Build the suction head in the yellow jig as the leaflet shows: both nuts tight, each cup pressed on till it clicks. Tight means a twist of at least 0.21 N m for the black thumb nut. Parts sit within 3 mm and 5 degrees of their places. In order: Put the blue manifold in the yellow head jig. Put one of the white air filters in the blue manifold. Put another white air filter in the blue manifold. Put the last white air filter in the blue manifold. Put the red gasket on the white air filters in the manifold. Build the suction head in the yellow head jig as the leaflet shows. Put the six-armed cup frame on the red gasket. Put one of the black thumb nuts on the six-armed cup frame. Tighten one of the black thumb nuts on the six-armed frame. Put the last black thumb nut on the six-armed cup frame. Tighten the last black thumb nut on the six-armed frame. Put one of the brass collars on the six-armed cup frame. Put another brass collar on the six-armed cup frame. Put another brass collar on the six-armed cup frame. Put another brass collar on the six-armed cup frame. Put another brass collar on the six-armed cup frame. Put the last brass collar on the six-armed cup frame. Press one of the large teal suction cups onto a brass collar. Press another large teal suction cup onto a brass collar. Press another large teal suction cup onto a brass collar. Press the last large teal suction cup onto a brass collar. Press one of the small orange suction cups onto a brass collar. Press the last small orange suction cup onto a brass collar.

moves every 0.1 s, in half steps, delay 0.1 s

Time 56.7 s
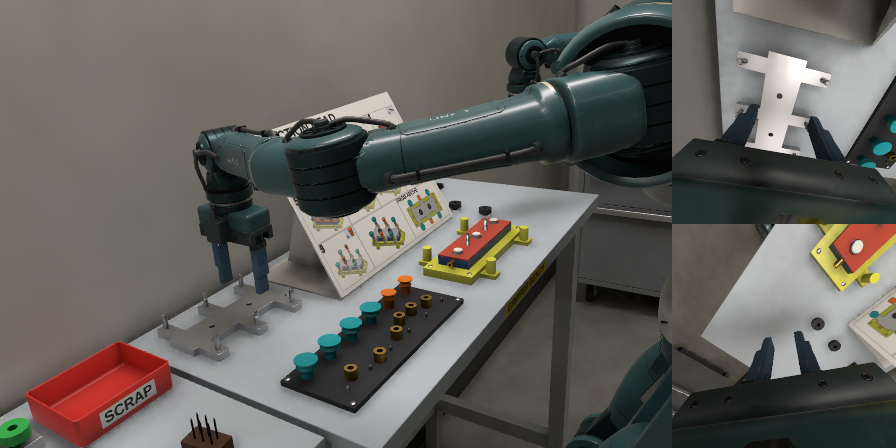C521 R587594556500600500406500465030e662537566 L452610462501600500580499440069e493547400

hold
L501500502
L501500502500500500500
L500500500
hold
L500506500
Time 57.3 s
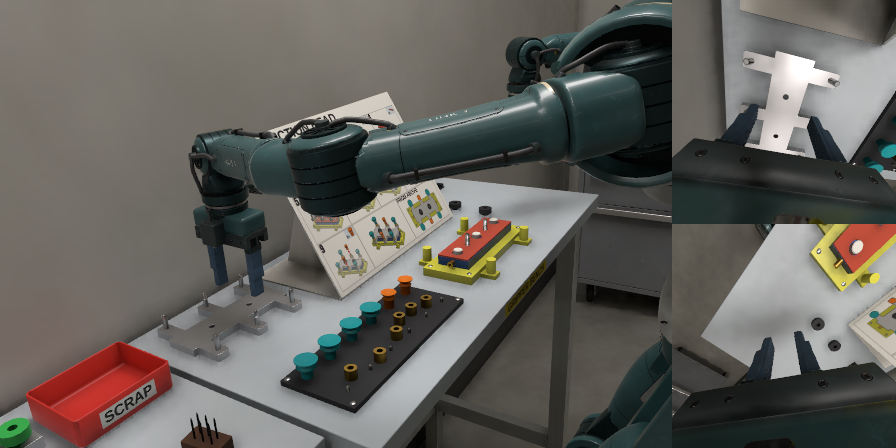C521 R588594556500600500406500465030e662537566 L451611463500600500580500440069e493548402

L500520500
L500534500
L500540500
L501540502
L501534502
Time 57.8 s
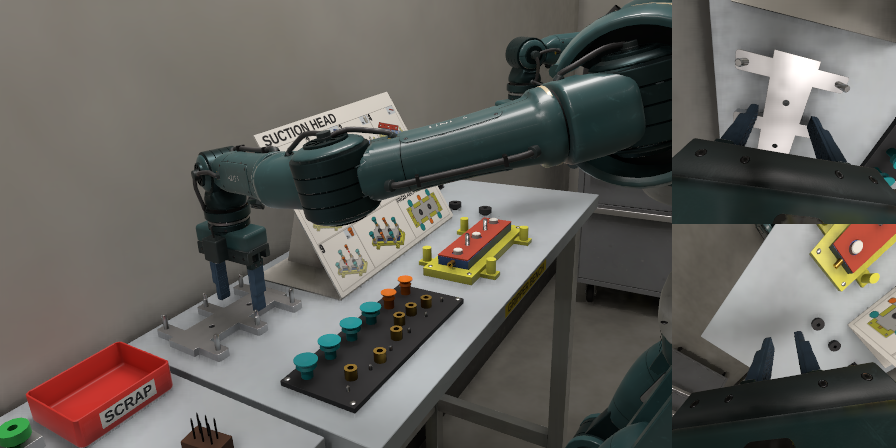C521 R588594556500600500406500465030e662537566 L451619463500600500580500440069e493551403

L500524500
hold
hold
L500500500500500500473
hold
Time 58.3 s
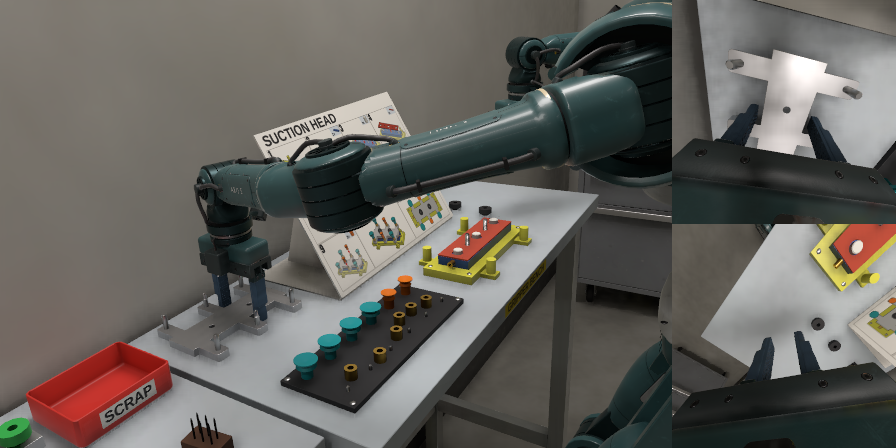C521 R588594556500600500406500465030e662537566 L451623463500600500580500440069e494553404

hold
hold
hold
hold
L503484497
L508464493
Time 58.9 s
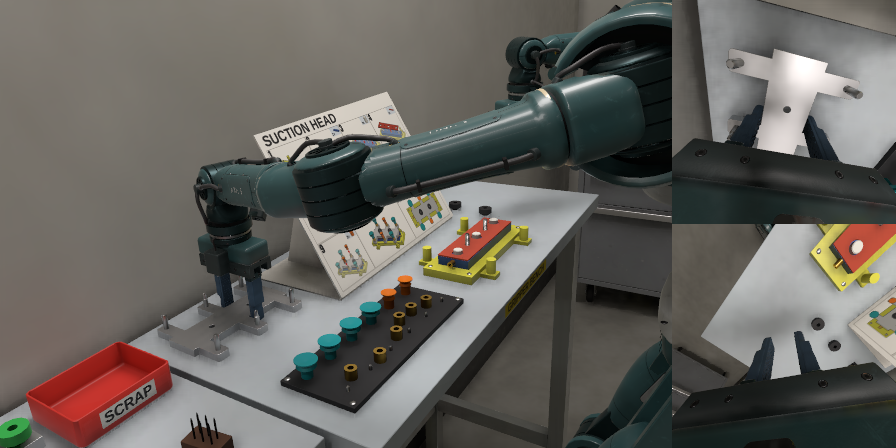C521 R588594556500600500406500465030e662537566 L451623463500600500580500440056e494553404

L516436479
L529416464e493456434
L540412451
L548420444
L553444440
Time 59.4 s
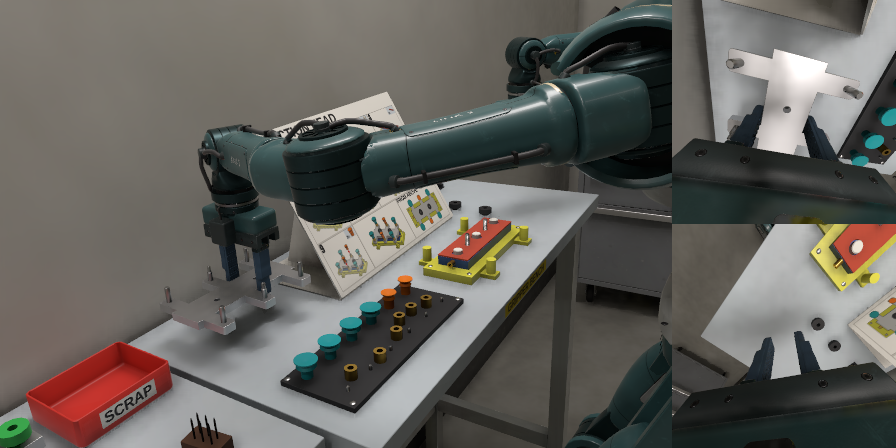C521 R587594556500600500406500465030e662538566 L457606456500600500580500440056e493545390

L559468440
L577486448
L593494464
L601496491498498501500
L604498515
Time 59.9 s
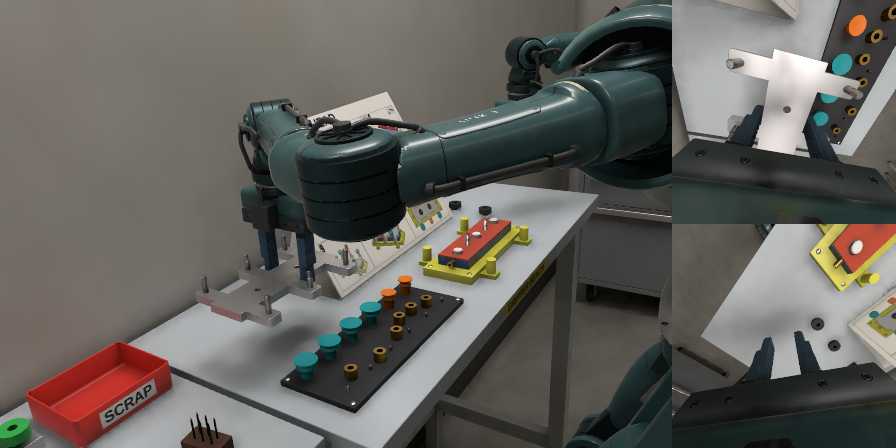C521 R587594556500600500406500465030e662537566 L477598442500600500580500440056e498542370

L599498538499500498500e490498525
L592498554
L587498564
L583498570500498500500
L578498574
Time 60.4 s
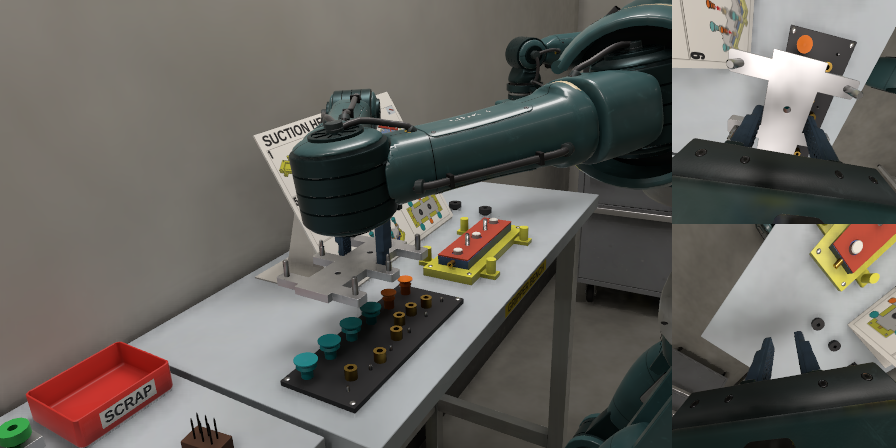C521 R588594556500600500406500465030e662537566 L503598453501600500580499441056e495543378

L577498578
L573498578
L572498576e504502603
L573498578e511498605
L571496578
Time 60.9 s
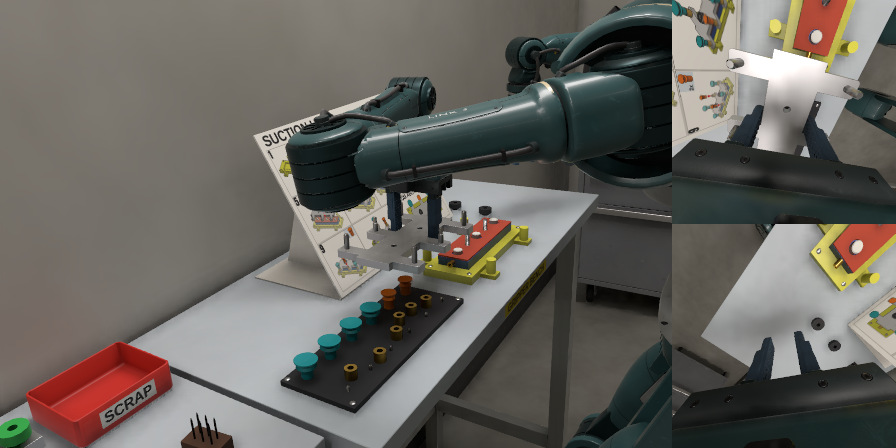C521 R587594556500600500406500465030e662537566 L524598474501600500581499442056e493546406

L572498580
L572502580500498500500
L571510578
L570516575
L567522572
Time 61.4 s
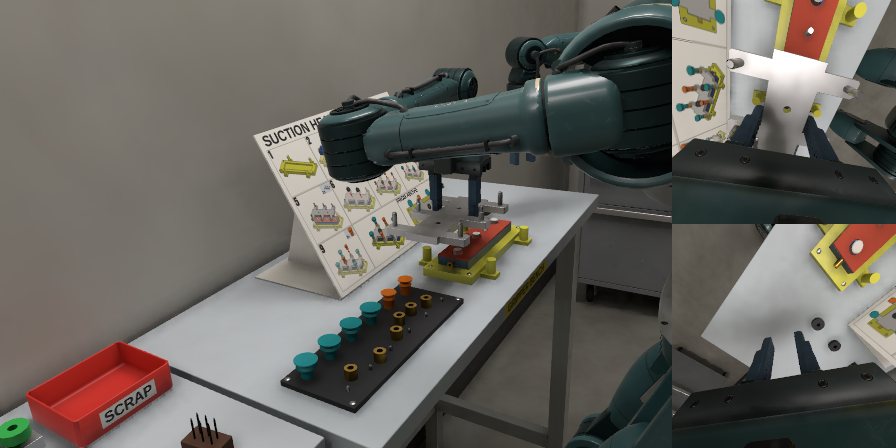C521 R588594556500600500406500465030e661537566 L544600496501600499582499442056e501548434

L559526564
L539524543
L519520523
L505510509
L501502502
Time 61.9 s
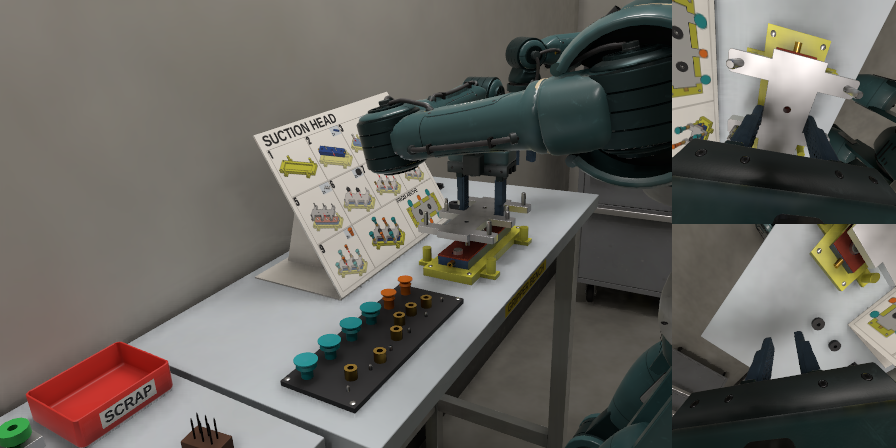C521 R588594556500600500406500465030e662537566 L557606511501600500582499442056e513552450

hold
hold
hold
L500500500
L500504500500498500500
L500506500
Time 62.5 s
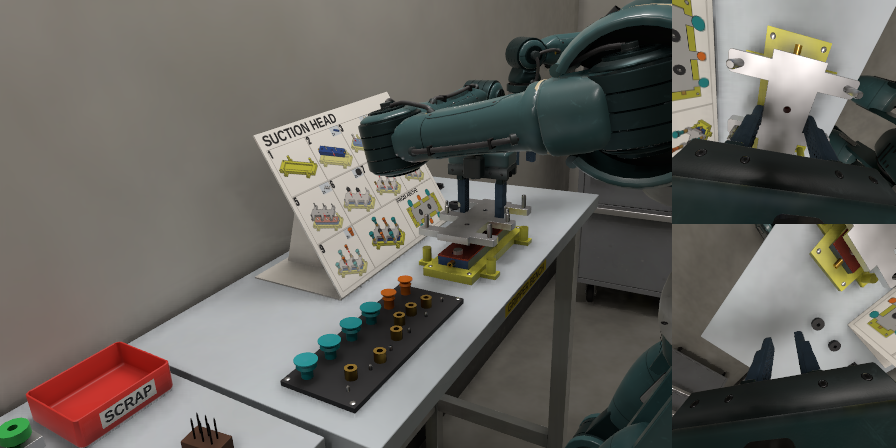C521 R588594556500600500406500465030e662537566 L557607511501600500582499442056e513552450

L500508500
L500508500
L500506500
L499506498
L499508498
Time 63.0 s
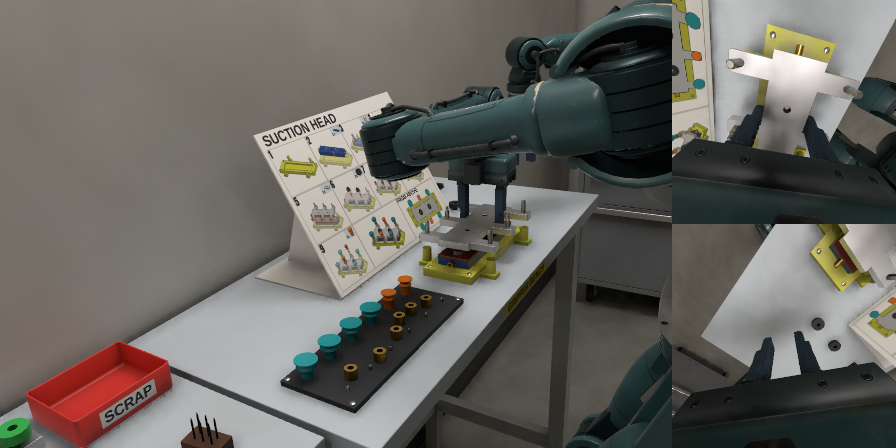C521 R588594556500600500406500465030e662537566 L557610511501600500582499443056e513554449

L500508500
L500506500
L500506500
L500506500
L500506500
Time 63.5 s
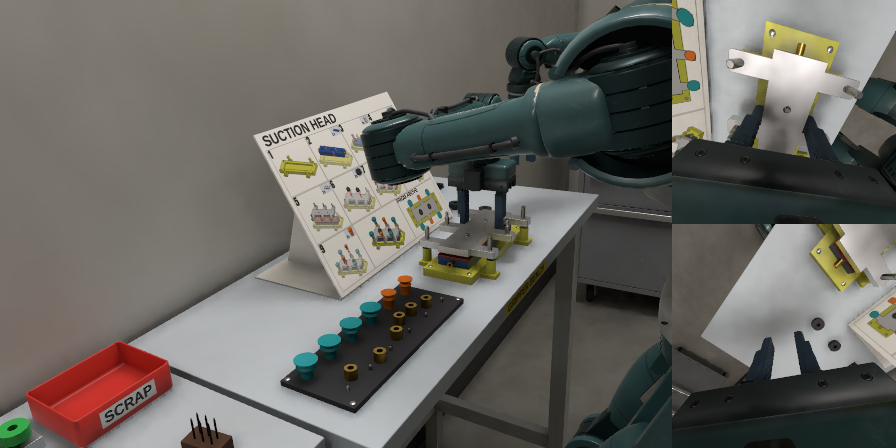C521 R588594556500600500406500465030e662537566 L557613511501600500582499443056e514555449

L500504500
hold
hold
hold
L500502500500500500514
L500502500500500500513
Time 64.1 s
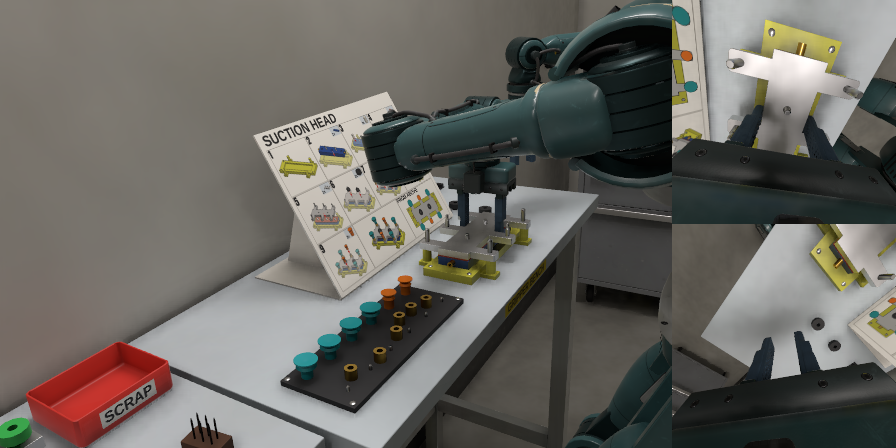C521 R588594556500600500406500465030e662537566 L557614511501600500582499443056e514556449

hold
hold
L499492498
L499478498e497482503
L500454500
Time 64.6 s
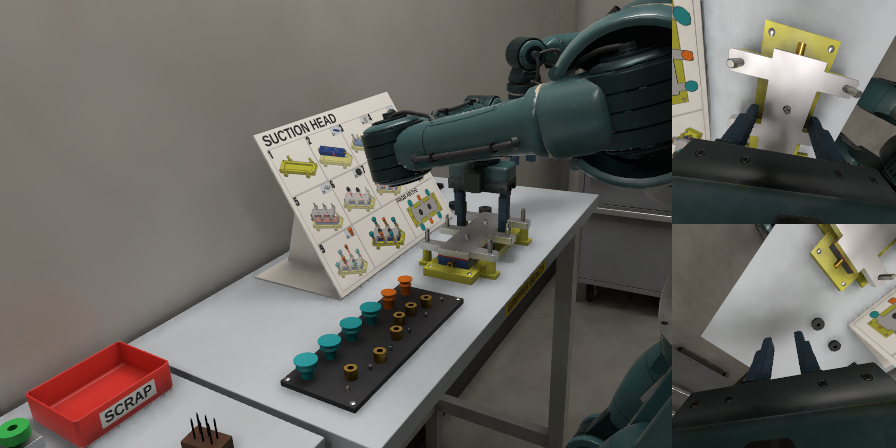C521 R588594556500600500406500465030e662537566 L557613511501600500582499443069e514556449

L502426499
R496506499500498500511 L493420488
R485516501500494500500 L478436470
R469532503500488500500 L463460450
R450550503500480500500e446508515 L447482432500500500500
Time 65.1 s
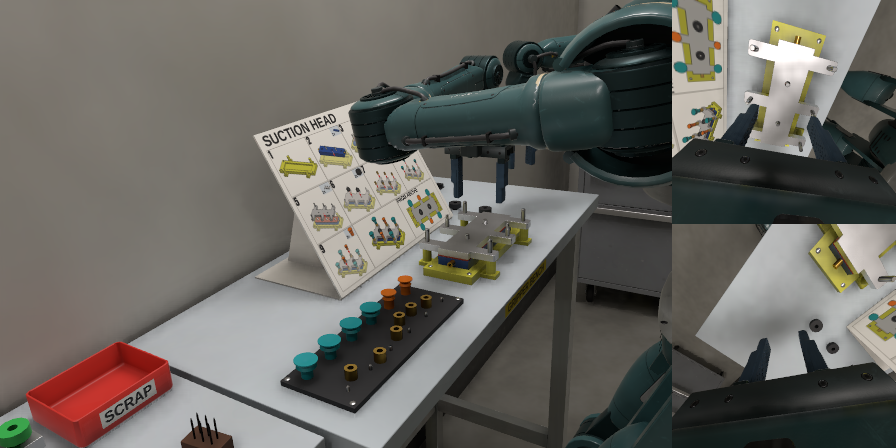C521 R585597556500600500407500462041e660538566 L554596507501600500582500443069e510547447

R439564503500476500500 L441496419
R437568504500476500500 L439502416
R448558504500480500500 L440502418e460496408
R465540502501486502500 L441502419e464490402
R479522501 L440500418e474496401
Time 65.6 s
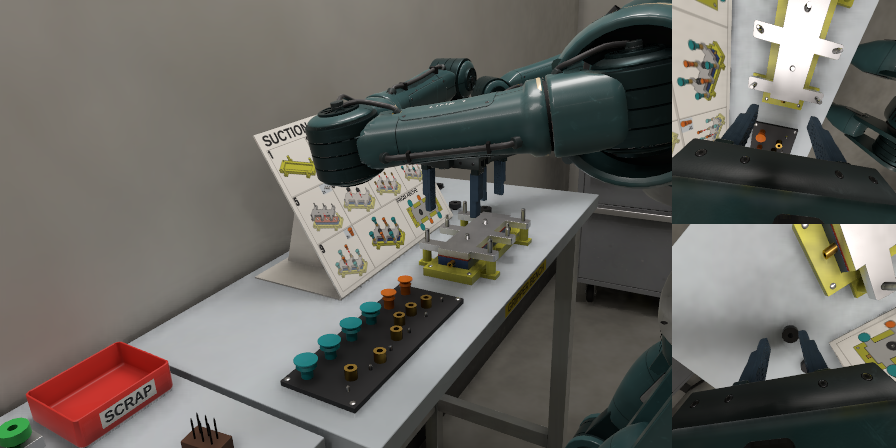C521 R571612557501600500416501445041e643542569 L539594487501600501582500443069e497547424

R494508500500498500500 L441500419e483500400
L441500421e488494398
L443502421e496494397
L453500434e503494416
L467500457e504492441
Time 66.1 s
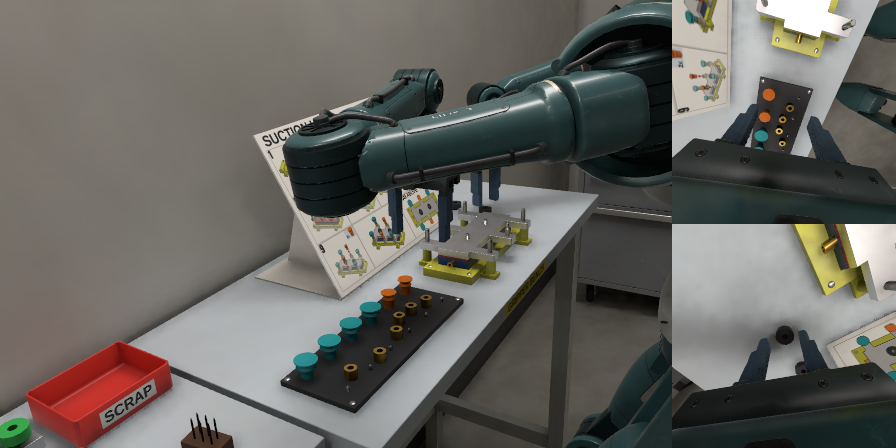C521 R569615557501600500418501443041e640543569 L523595464501600501582500443069e493545395

L483500476
L492500490
hold
L500500500
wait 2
R498512501
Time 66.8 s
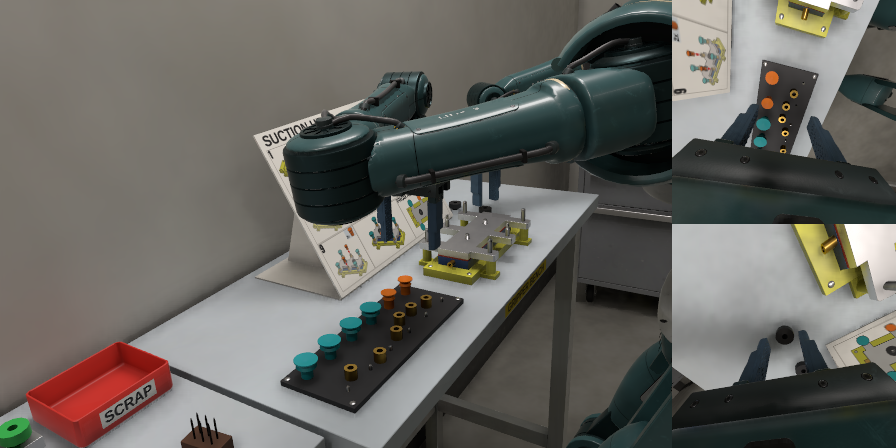C521 R569615557501600500418500443041e640543569 L518594458501600500582500443069e493544386

R497524499
R500528500
R500524500
R500514500
hold
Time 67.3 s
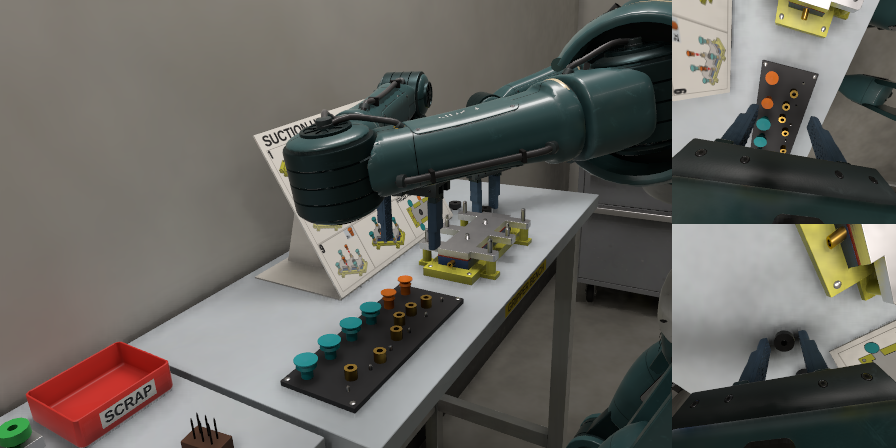C521 R569620557501600500418500443041e639545569 L518594458501600500582500443069e493544387

hold
R500498500501500502481
hold
R500500500
hold
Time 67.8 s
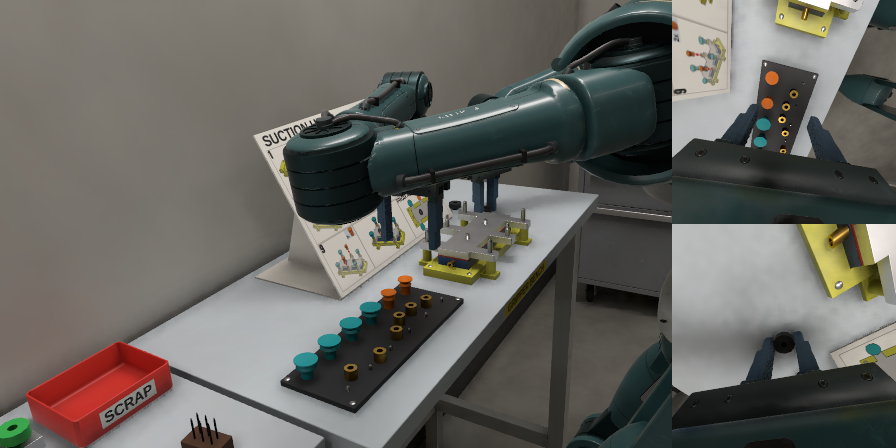C521 R569621557500600500418500443027e639545569 L518594458501600500582500443069e493544387

hold
hold
R500484500500500500493
R500462500500500500504
R500432500
R499414492499496498500
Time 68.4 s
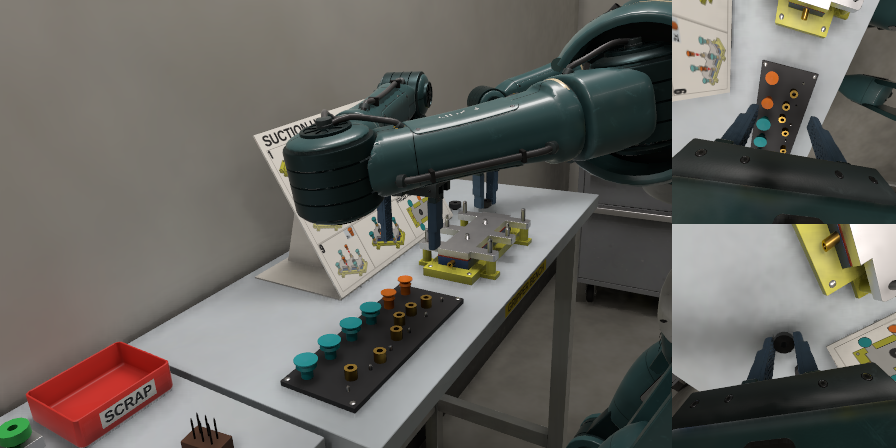C521 R569615557500600500418500443026e640544569 L518594458501600500582500443069e493544387

R489424470499488498500
R480450446500480500500
R470476424500472500500
R465494410500466500500
R465500404500462500500
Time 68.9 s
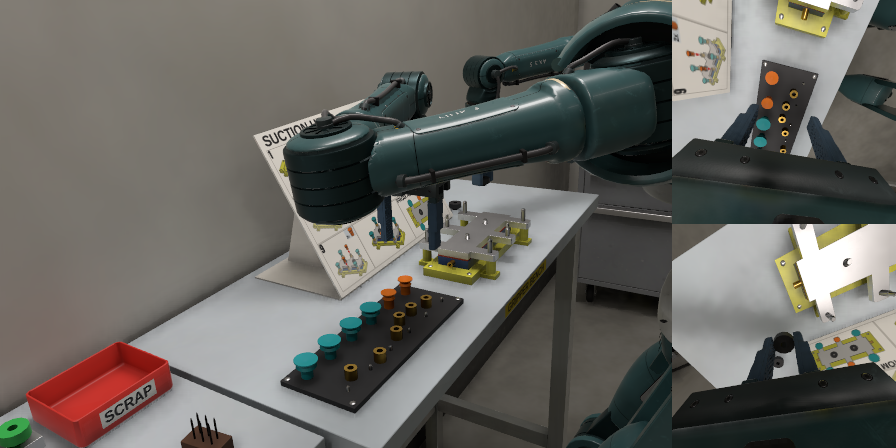C521 R563600543500600500430500429027e635540570 L518594458501600500582500443069e493544387

R465500404498462501500
R464500402498462501500e415502484
R463502405500464500500e411498479
R463500405500464500500
R466500406498464501500
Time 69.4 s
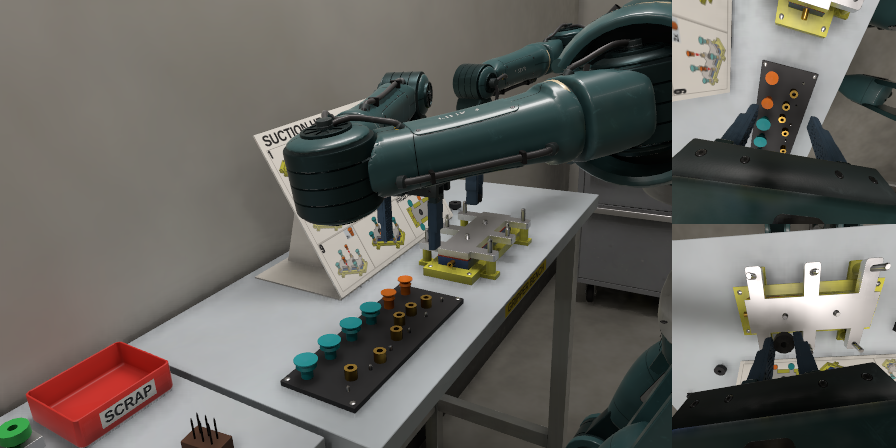C521 R554601516500600500459500409027e612541566 L518595458501600500582500443069e493544387

R470502417498468501500 L500500500501500502500
R475510432500474500500
R486522461500484500500
R495528485
R499520496
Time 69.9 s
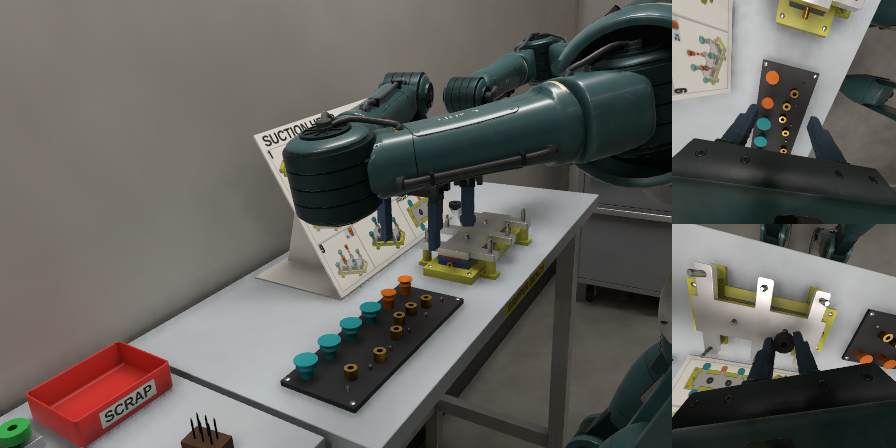C521 R547604499501600500482500402027e594543557 L518595457500600500582500443069e493544387

hold
L500500500
hold
R501500502500500500490
R501504502
R500508500
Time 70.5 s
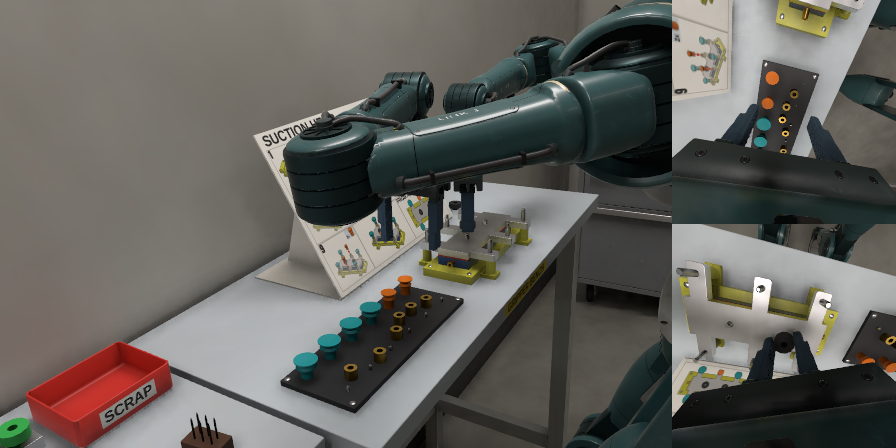C521 R547606499500600500482500402026e594545557 L518595458500600500582500443069e493544387

R500510500501502502500
R500510500
R500510500
R500508500
R500504500
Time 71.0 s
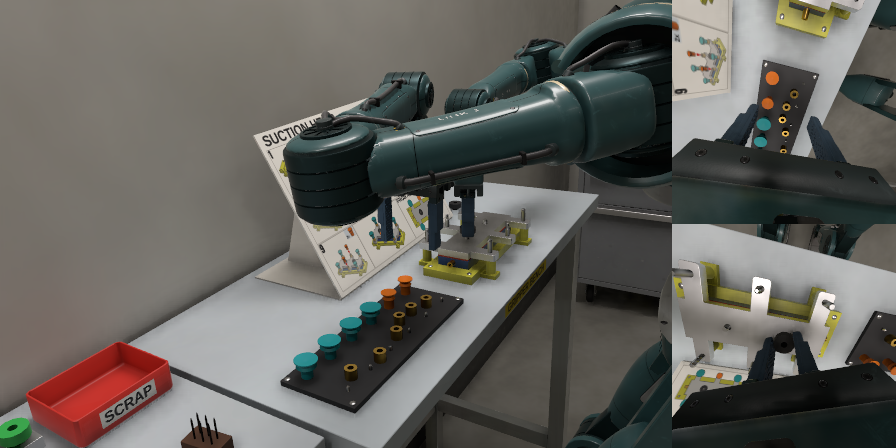C521 R547608499500600500481500402026e594546557 L518595458500600500582500443069e493544387

hold
hold
R500502500500518500500
R500502500500542500500
R500502500499570498500
R500502500499594498500
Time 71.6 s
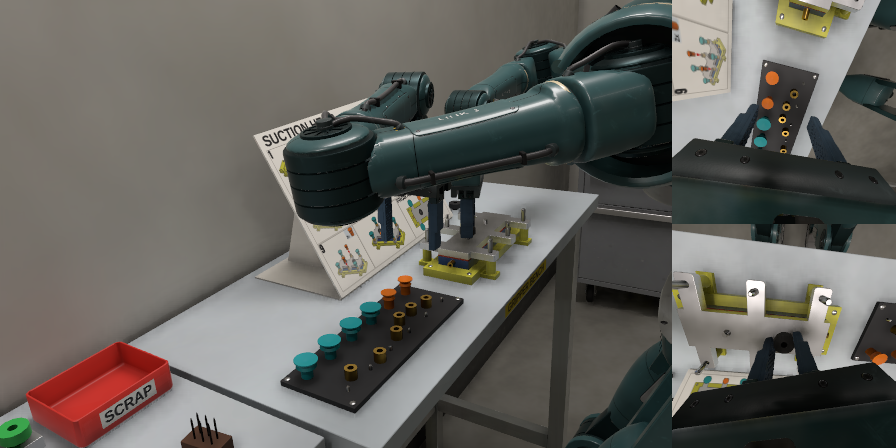C521 R547608499499600500466500406026e594547557 L518595458500600500582500443069e493544387

R500502500500606500500
R500502500498610501500
R500502500498610501500
R500502500500608500500
R500502500500608500500
